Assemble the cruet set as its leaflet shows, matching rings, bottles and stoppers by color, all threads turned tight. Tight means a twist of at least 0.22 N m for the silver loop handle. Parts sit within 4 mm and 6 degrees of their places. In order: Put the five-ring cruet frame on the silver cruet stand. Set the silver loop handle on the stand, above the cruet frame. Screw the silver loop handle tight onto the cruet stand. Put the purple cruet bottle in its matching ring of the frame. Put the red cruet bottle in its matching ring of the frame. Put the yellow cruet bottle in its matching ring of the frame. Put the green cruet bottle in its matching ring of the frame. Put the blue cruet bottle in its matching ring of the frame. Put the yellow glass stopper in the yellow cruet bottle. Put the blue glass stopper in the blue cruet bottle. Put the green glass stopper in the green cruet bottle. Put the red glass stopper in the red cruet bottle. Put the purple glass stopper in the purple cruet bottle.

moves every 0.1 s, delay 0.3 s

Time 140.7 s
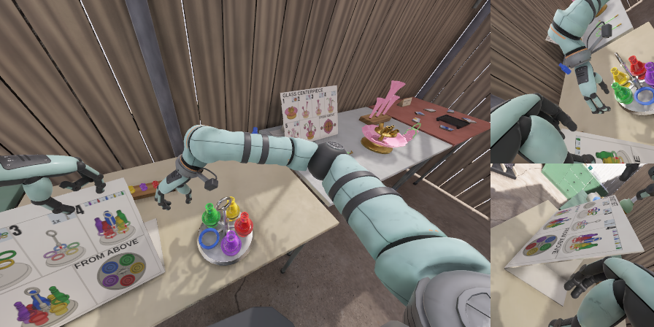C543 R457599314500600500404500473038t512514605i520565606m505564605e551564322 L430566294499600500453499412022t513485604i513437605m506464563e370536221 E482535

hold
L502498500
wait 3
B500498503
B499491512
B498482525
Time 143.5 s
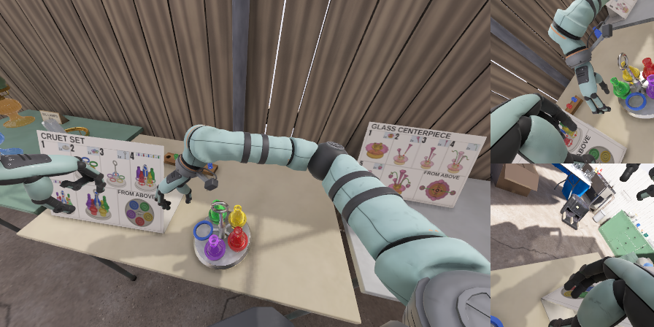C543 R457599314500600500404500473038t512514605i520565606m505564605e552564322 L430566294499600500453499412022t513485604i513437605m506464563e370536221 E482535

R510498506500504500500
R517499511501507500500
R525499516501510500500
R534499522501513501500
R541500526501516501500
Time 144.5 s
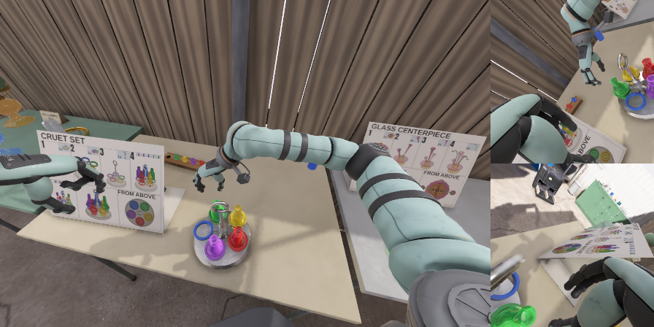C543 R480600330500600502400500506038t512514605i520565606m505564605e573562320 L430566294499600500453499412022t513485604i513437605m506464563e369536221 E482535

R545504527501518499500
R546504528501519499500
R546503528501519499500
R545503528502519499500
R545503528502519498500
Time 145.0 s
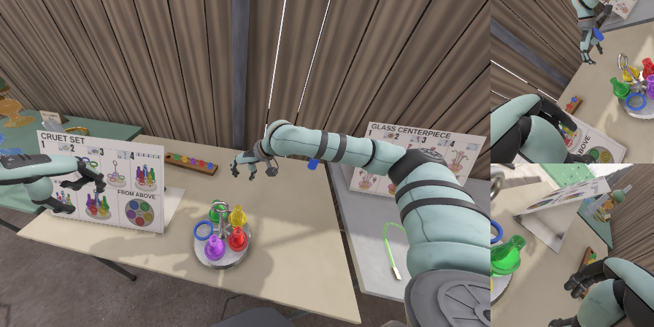C543 R505602346501600503409500541038t512514605i520565606m505564605e594559312 L430566294499600500453499412022t513485604i513437605m506464563e369536221 E482535

R545503528501519499500
R545504527501519499500
R545504528501518498500
R545503528501518498500
R545503528501519499500
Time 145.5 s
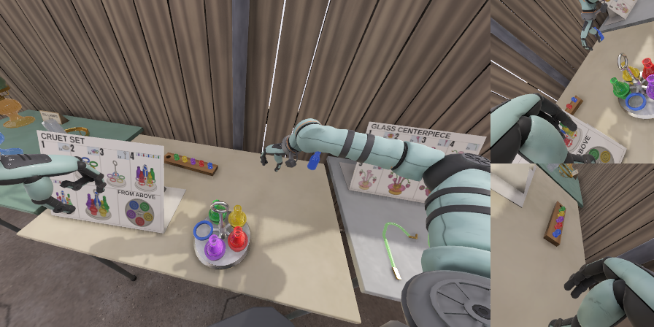C543 R530605362504600504429500571038t512514605i520565606m505564605e605555304 L430566294499600500453499412022t513485604i513437605m506464563e369536221 E482535

R545503527501519499500
R545503527501519498500
R544503528501519498500
R544503528501519498500
R544503528501519498500
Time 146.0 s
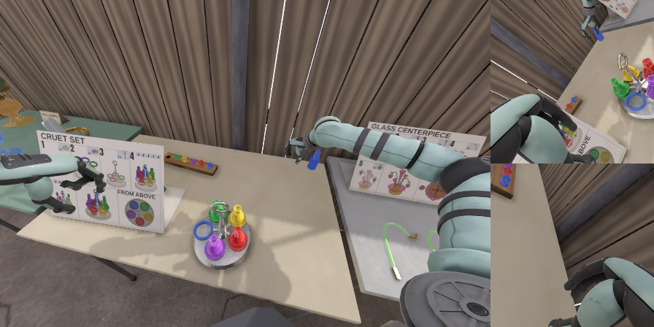C543 R555608378507600503458500591038t512514605i520565606m505564605e609553300 L430566294499600500453499412022t513485604i513437605m506464563e369536221 E482535

R543502527501518498500
R541501526501517498500
R536501522501515499500
R528501518501512499500
R518500512501508499500
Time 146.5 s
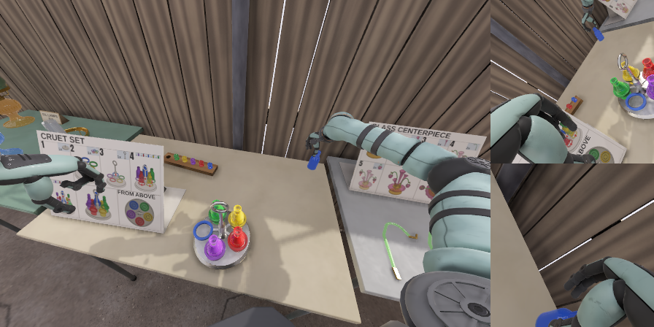C543 R580610394510599500492501600038t512514605i520565606m505564605e607556302 L430566294499600500453499412022t513485604i513437605m506464563e369536221 E482535

R510499506500505499500
R504499502
R500498500
hold
hold
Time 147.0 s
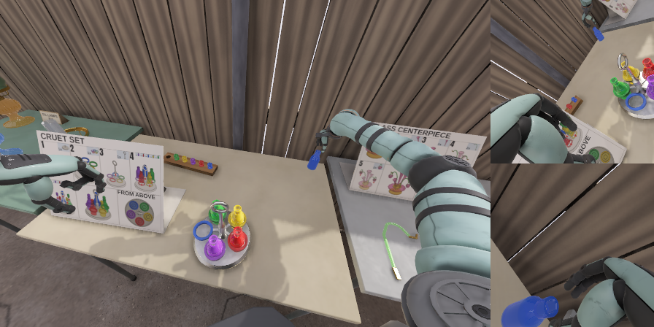C543 R592611401511599498509501600038t512514605i520565606m505564605e602559306 L430566294499600500453499412022t513485604i513437605m506464563e369536221 E482535

hold
hold
R498498499
hold
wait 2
R498502498501500499500
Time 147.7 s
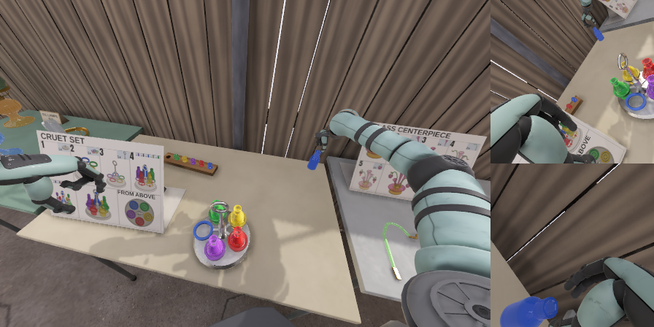C543 R591611401511599498509501600038t512514605i520565606m505564605e601559307 L430566294499600500453499412022t513485604i513437605m506464563e369536221 E482535

R498507498
R499511498
R499513498t500504500i500497500m500497500
R500512499t500507500i500494500m500495500
R500509499m500495500
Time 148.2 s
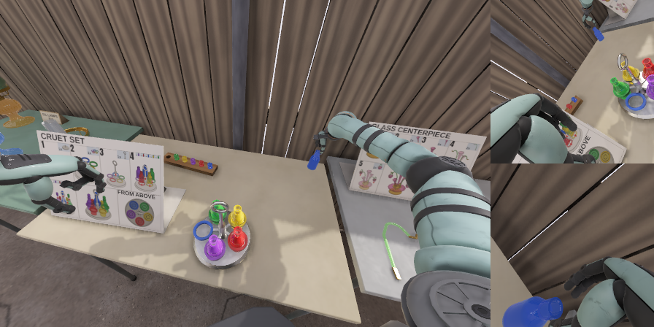C543 R591614401512599499509500600038t512514605i520565606m505564605e601559307 L430566294499600500453499412022t513485604i513437605m506464563e369536221 E482535

R500504498t500505500i500494500m500495500
R500500498t500505500i500494500m500495500
Ri500494500m500495500
Rt500505500i500494500m500495500
Rt500499500i500499500m500495500
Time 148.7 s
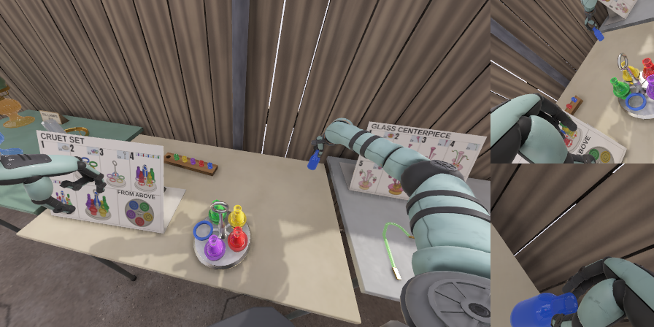C543 R591619401512599499509500600024t512521605i520558606m505558605e600562307 L430566294499600499453499412022t513485604i513437605m506464563e369536221 E482535

Rt501504499i499497499m500499499
Rt501509497i499496498m500497498
Rt502515496i499494498m500496498
Rm500495498
Rt501513497i499493498
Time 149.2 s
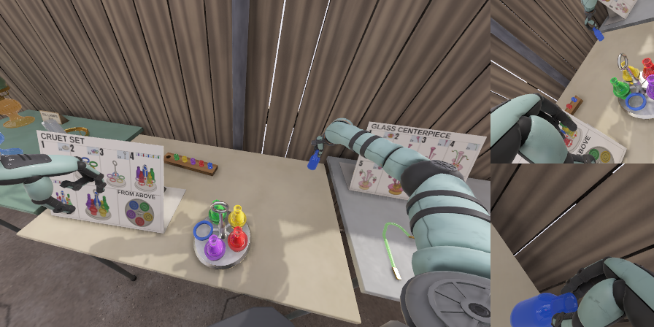C543 R591619401512599499509500600019t512522605i520554606m505554605e600562307 L430566294499600500453499412022t513485604i513437605m506464563e369536221 E482535

Rt501512497
R499494499
R497490498
R490489492
R480489487500499500500e505490497
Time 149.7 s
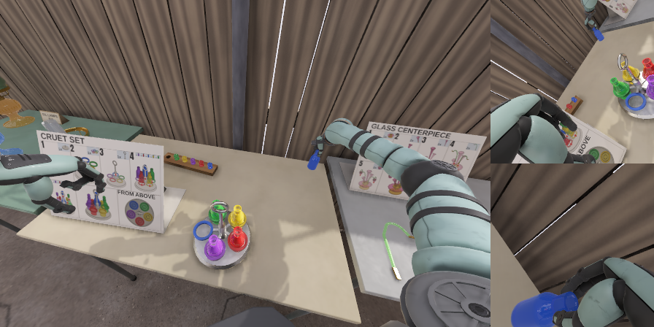C543 R591619401512599499509500600017t513524604i521554605m506554605e601562307 L430566294499600500453499412022t513485604i513437605m506464563e369536221 E482535

R469487482500498500500
R460485478500498500500
R456485477500498500500
R454484477500498501500
R453484477500497501500
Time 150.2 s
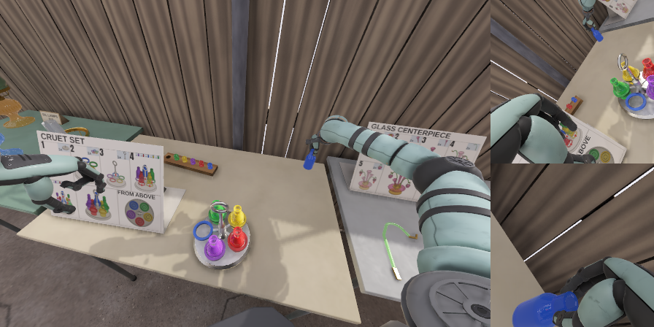C543 R580614395513599500507499600017t513524604i521554605m506554605e603558305 L430566294499600499453499412022t513485604i513437605m506464563e369536221 E482535

R453483477499497500500
R453483477499497500500
R454484477500497500500
R454485476500497500500
R454485475499497501500
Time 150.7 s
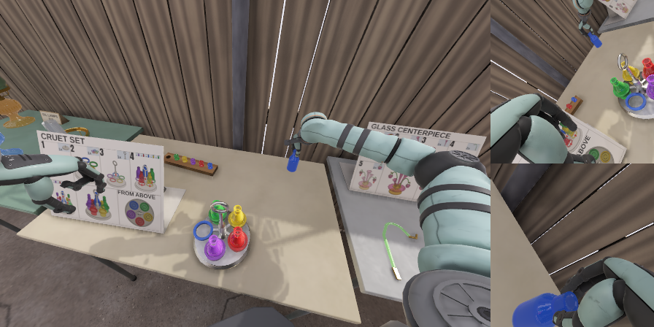C543 R555606383513599500503499600017t512524604i521554605m506554605e602555306 L430566294499600499453499412022t513485604i513437605m506464563e369536221 E482535

R454486475499496501500e479496514
R454487475500496500500
R455488476500497500500
R454488476500498500500
R454489475500497500500
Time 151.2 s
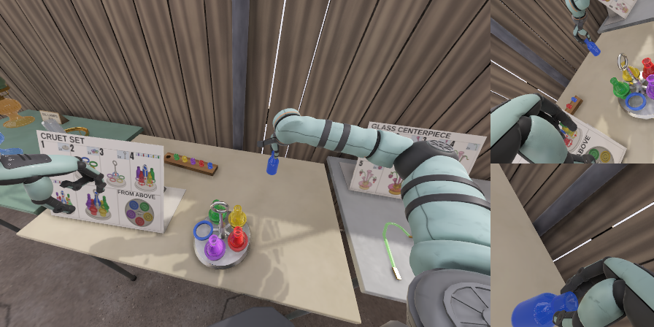C543 R530599370512599501496499600017t512524604i521554605m506554605e594553312 L430566294499600499453499412022t513485604i513437605m506464563e369536221 E482535

R454491475499497500500
R454491475499497500500
R454492474500497501500
R455493473500497501500
R456495472500497500500
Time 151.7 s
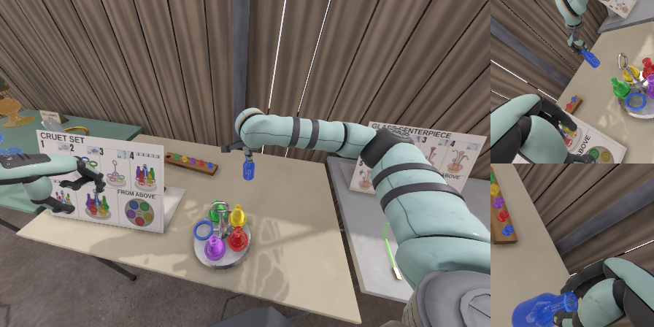C543 R504594357513599502491500600017t512524604i521554605m506554605e578552320 L430565294499600499453499412022t513485604i513437605m506464563e369536221 E482535

R457496470500497500500
R459498467500497500500
R463501464500496501500
R468503460500496501500
R478507456500496500500
